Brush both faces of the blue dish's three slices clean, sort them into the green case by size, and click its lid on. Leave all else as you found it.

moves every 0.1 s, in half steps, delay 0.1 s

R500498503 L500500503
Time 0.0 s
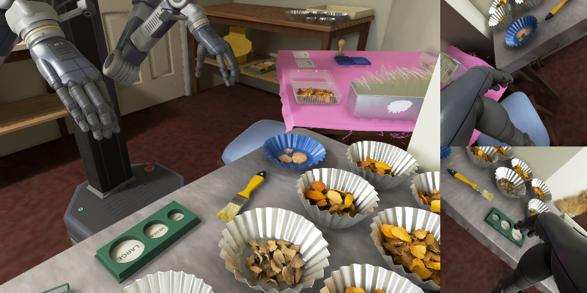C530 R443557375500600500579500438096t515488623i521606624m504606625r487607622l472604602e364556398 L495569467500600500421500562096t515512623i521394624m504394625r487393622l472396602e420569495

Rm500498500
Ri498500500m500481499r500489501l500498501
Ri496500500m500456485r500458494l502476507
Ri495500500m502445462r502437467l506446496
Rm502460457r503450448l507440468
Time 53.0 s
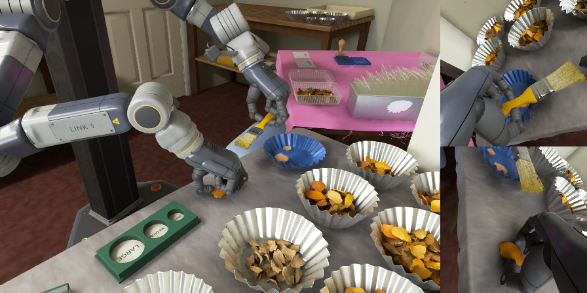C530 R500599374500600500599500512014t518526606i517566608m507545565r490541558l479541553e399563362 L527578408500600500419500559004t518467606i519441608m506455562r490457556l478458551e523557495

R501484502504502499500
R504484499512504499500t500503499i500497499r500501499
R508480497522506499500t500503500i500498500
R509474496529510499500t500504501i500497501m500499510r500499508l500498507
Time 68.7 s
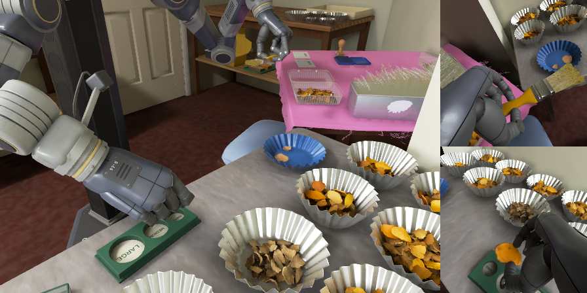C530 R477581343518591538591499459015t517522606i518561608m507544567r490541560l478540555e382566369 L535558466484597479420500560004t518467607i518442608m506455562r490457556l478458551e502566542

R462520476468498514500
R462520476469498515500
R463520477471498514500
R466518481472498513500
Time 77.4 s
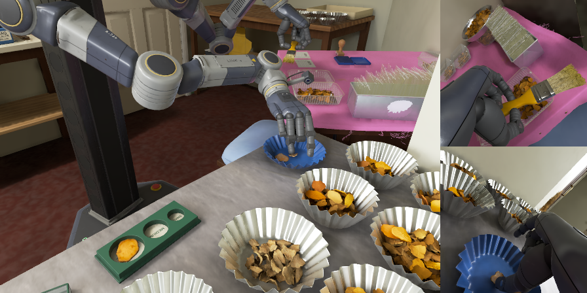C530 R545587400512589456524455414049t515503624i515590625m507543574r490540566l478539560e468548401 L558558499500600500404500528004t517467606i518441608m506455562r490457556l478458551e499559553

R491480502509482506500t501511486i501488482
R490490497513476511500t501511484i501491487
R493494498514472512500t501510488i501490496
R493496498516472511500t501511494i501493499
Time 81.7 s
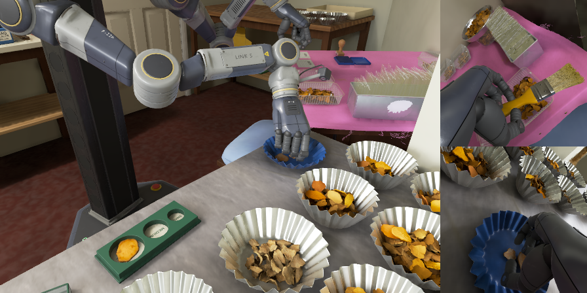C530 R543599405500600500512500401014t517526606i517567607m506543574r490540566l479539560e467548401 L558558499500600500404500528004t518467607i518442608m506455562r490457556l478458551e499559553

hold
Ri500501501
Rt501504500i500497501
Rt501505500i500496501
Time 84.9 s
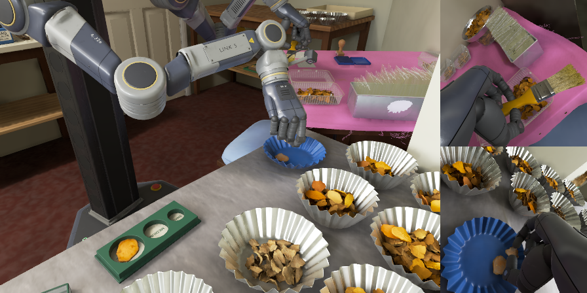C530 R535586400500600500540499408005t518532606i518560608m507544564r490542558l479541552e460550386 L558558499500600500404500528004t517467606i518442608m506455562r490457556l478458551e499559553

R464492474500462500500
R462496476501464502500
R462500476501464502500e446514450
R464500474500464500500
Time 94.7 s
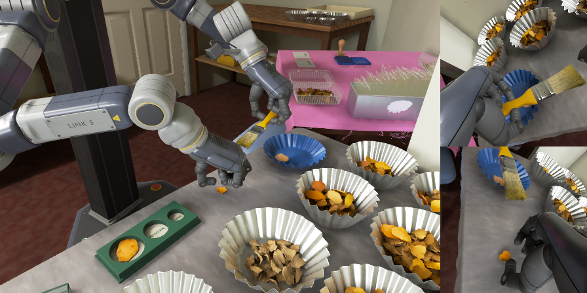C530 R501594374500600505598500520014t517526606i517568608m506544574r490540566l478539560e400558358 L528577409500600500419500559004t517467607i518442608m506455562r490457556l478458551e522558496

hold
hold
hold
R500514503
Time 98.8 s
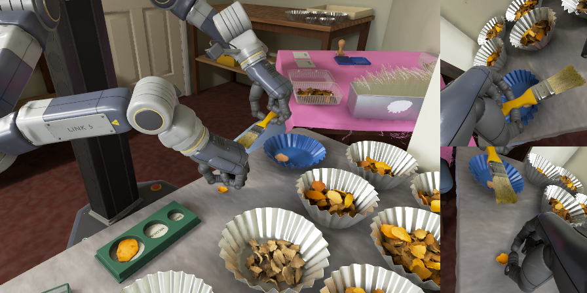C530 R503592374501598522599497512000t517539606i519553608m507544574r490540566l479539560e402559359 L528578409500600500419500559003t517467606i518441608m506455562r490457556l478458551e522558496

Rt500504500
R498498501500500500500t501501499i501497498r500500499l500500499
Rt501501498i501496498m500500498r500500497l500500498
Rm500500497l500500497
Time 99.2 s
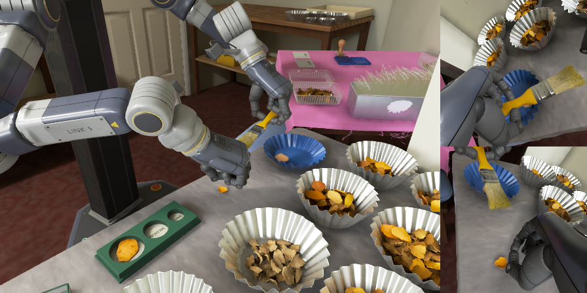C530 R503591374500597524599497511000t518540606i519552608m506544574r490540566l479539559e402559359 L528577409500600500419500559003t517467606i518441608m506455562r490457556l478458551e522558496

R498498501t500502499r500500498
R500488503t500499500i500501500l500500499
R498478501t500492501i499510500m500500502r500500501l500500501
R496478495t500488501i498515500r500500502l500500502
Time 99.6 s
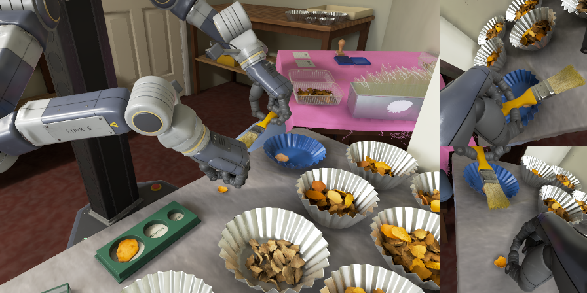C530 R503590374500597524599497511000t518539606i519552608m507544571r490540563l479539557e402558358 L528578409500600500419500559003t517467606i518441608m506455562r490457556l478458551e522558496

R491486487t500488502i498514500m500500503
R487502482r500500502
R489514481t499497499l501500501
R492512489
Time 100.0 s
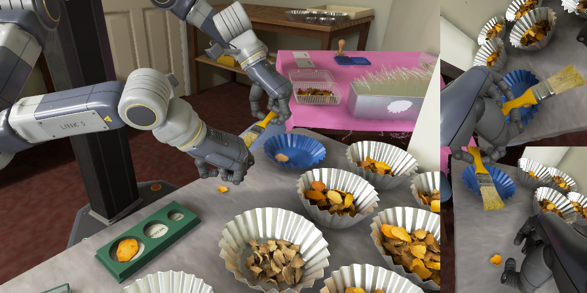C530 R502589371500597524599497511014t518526608i517567608m507544574r490540566l478539559e400558358 L528578409500600500419500559003t517467606i518441608m506455562r490457556l478458551e522558496

Rt500500499
R498500501
hold
Rt500499500i500501500
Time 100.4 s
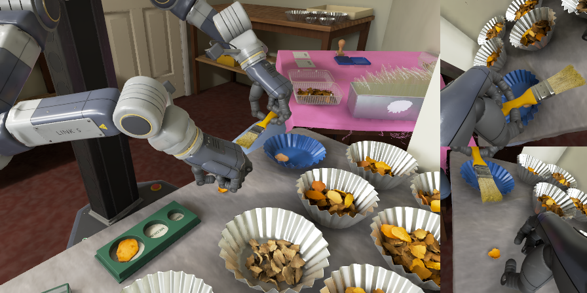C530 R501590370500597524599497511014t517526607i517568608m507544574r490540566l479539560e400559359 L528578409500600500419500559003t517467606i518441608m506455562r490457556l478458551e522558496

R499504506496504501500
R500508510491506502500
R500516517482512503500
R499524523475516503500
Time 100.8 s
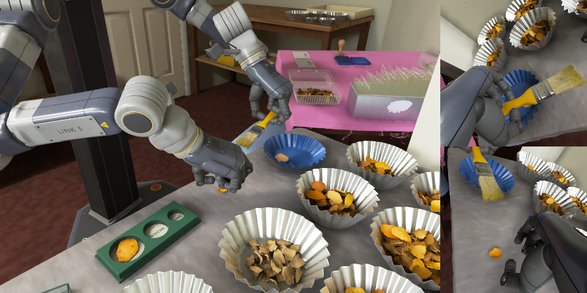C530 R501592371500599517600499506016t517525606i517569608m507544574r490540566l479539560e399559359 L528578409500600500419500559003t517467606i518441608m506455562r490457556l478458551e522558496

R499526526474516502500
R499526523476516501500e503510508
R501528514484510499500
R499528506
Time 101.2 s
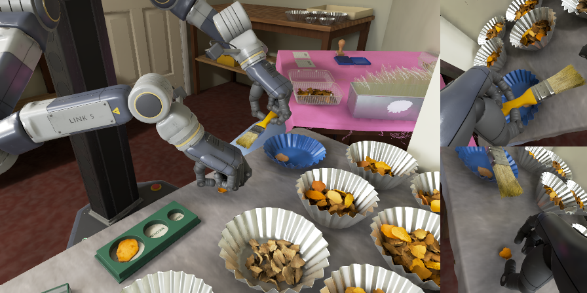C530 R501598375500600501600500496016t517525606i517569608m507544574r490540566l479539560e399562361 L528577409500600500419500559003t517467606i518441608m506455562r490457556l478458551e522558496

R498518501
hold
Rt500503500i500497500
Rt500505500i500496500
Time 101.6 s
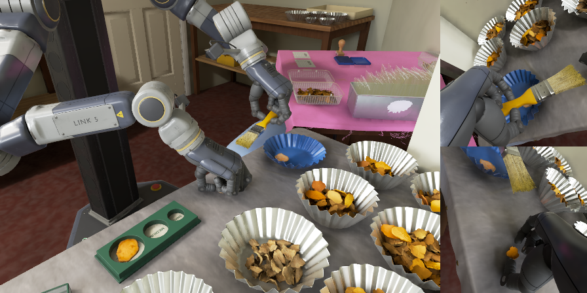C530 R501600375501600500600499495014t517526606i517567607m507544574r490540566l479539560e399563362 L528577409500600500419500559003t517467606i518441608m506455562r490457556l478458551e522558496

Ri500496500 Lt502493497
Ri500496501
Ri500496501
Rt500502501i500496501
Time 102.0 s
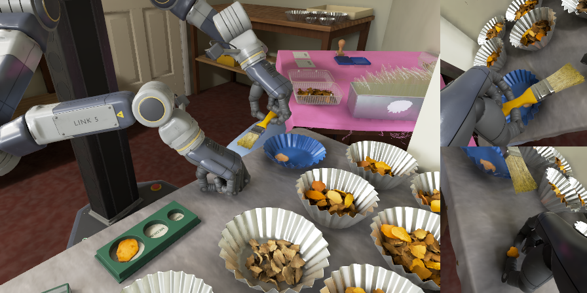C530 R501600375501600500600499495008t517530606i518563607m507544574r490540566l479539560e399563362 L528578409500600500419500559004t518467606i518442608m506455562r490457556l478458551e522558496

Rt500502500i500495500
Rt501500500i500499500
Rt500501499i500498499m500500499r500501499l500500499
Rt501502498i501497498m500500497r500500497l500500497
hold
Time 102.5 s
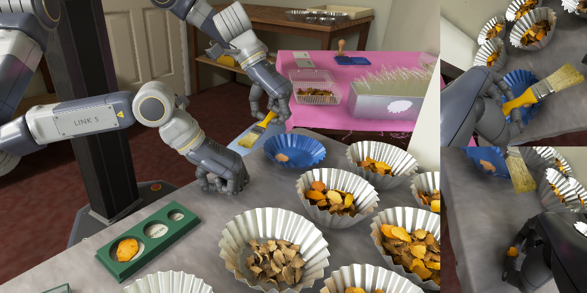C530 R501600375501600500600499495007t517531606i518562607m507544574r490540566l479539559e399563362 L528578409500600500419500559004t519467606i518442608m506455562r490457556l478458551e522558496

Rt500503499i501496499m500500497r500500497l500500497
Rm500500497r500500497
Rm500500497r500500497l500501498
Ri500496499m500500497r500500497l500501498
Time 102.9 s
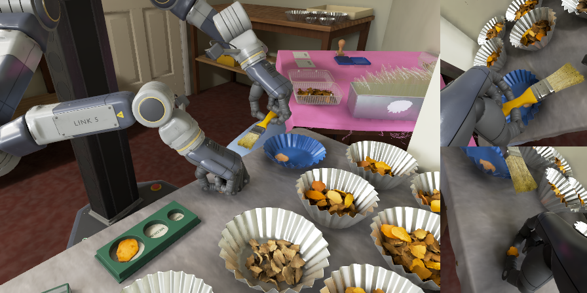C530 R501600375501600500600499495005t518532606i518561607m507544570r490540562l479540556e399563362 L528577409500600500419500559004t519467606i518442608m506455562r490457556l478458551e522558496

Rt500503499i500496499m500500497l500501498
Rm500500497r500501498l500501498
hold
Rm500501498r500501499
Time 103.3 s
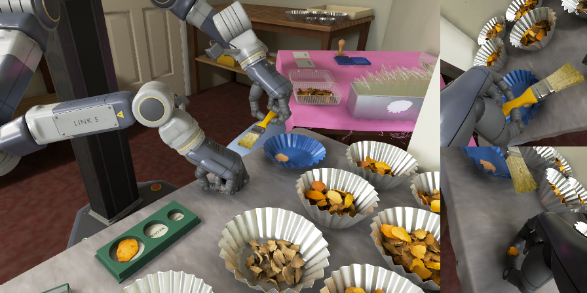C530 R501600375501600500600499495005t518533606i518561607m507544566r490541559l478541553e399563362 L528577409500600500419500559004t519467606i518442608m506455562r490457556l478458551e522558496

R497500500
R497496500r500501499
R498492501
R498486501
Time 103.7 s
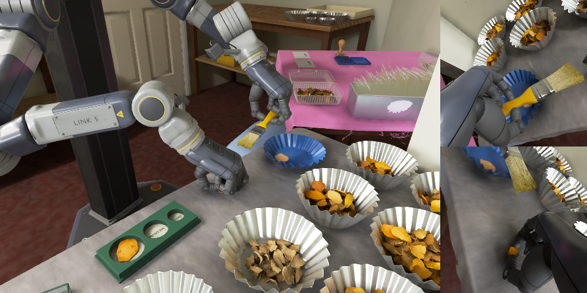C530 R501600375500600500600500495005t518533606i518561608m507545564r490542558l478541553e399563362 L528578409500600500419500559004t519467606i518442608m506455562r490457556l478458551e522558496

R498482501
R501482502504502499500
R504484499512504499500
R505482496519506499500
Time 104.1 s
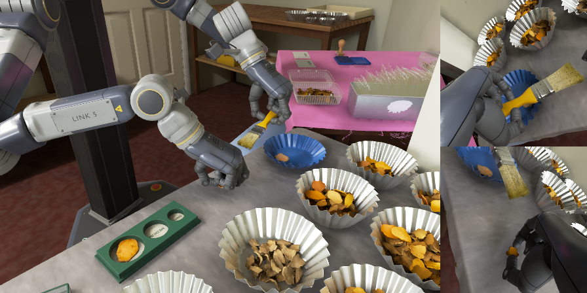C530 R502596375501600506600499493005t518533606i518561608m507545564r490542558l478541552e400562361 L528577409500600500419500559004t519467606i518442608m506455562r490457556l478458551e522558496

R508476497526506495500 Lt500493497
R509472496532508493500
R511470494535508494500
R512470496535508494500i501495498e503498498
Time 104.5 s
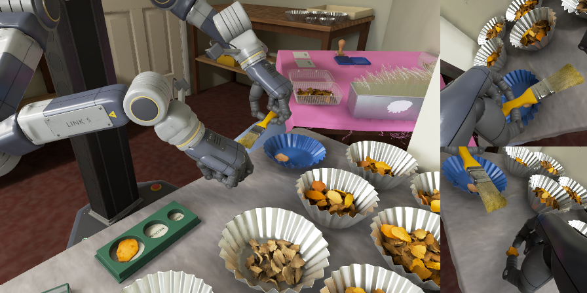C530 R504591375505596527599498488005t518533606i518561608m507545564r490542558l478541552e400562362 L528577409500600500419500559004t518467606i518442608m506455562r490457556l478458551e522558496

R510470497534508495500
R509470496534510495500
R510472497534510492500
R510472497534508492500
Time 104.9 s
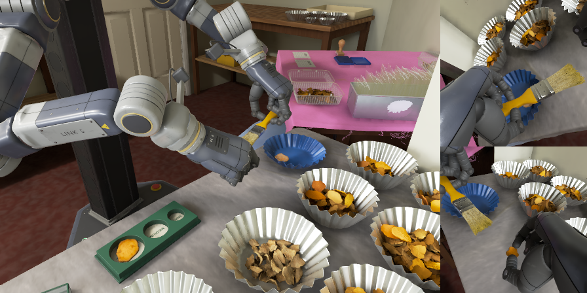C530 R507584374512585550598498480005t518533606i518560608m507545564r490542558l478541552e400563362 L528578409500600500419500559004t518467606i518442608m506455562r490457556l478458551e522558496

R510472497535508494500
R509474496535508494500 L502498499495502504500
R509474496534508492500 L502498496490504507500
R510472497533510491500 L505500494487506512500
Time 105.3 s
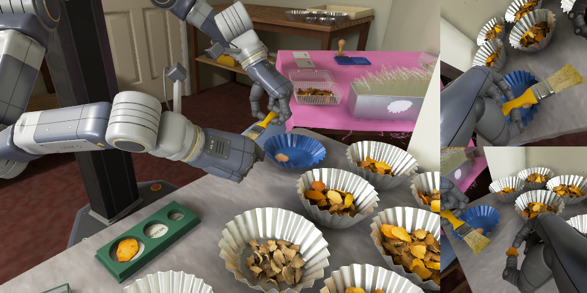C530 R509577374520568570597499474005t518533606i518560608m507545564r490542558l478541552e402566365 L528577408497600497420500560004t518467606i518442608m506455562r490457556l478458551e521559497

R510472500533510488500 L508500487480508517500
R510474500533508488500e503514515 L511500484475508521500
R510474500533508488500e503512515 L511500484472508523500
R509474498532510486500e504516519 L511500484472510523500
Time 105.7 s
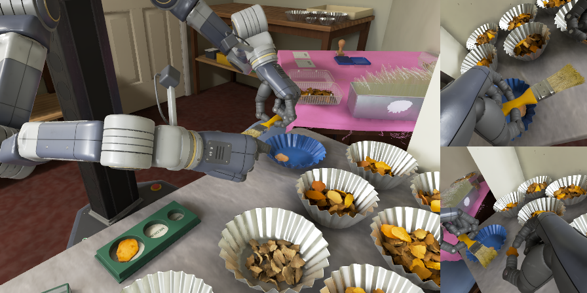C530 R513570374532543585594498466005t518533606i518560608m507545564r490542558l478541552e402569368 L530578404479595478425499566004t518467606i518442608m506455562r490457556l478458551e518563502

R510476500532508486500e507520522 L511500484472510523500
R510474500532508486500 L510500483475510523500
R510474500533508488500 L510502483475508523500
R511474502533510488500 L511502482473508525500
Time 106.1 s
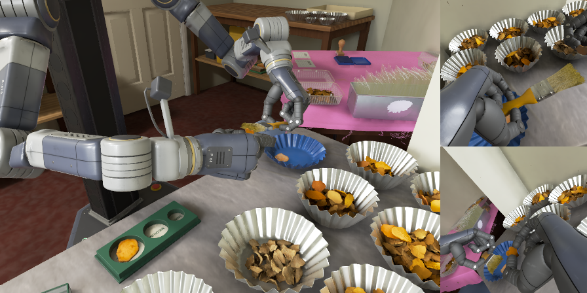C530 R515564374539521590592498460005t518533606i518560608m507545564r490542558l478541552e404574373 L532578399463586465430499571004t518467606i518442608m506455562r490457556l478458551e514568505

R510474503532510486500 L511502482475510526500
R508476501529508486500 L510502483478510524500
R508478501529508489500 L508502484479508523500
R506482501523506491500 L506502488483506517500
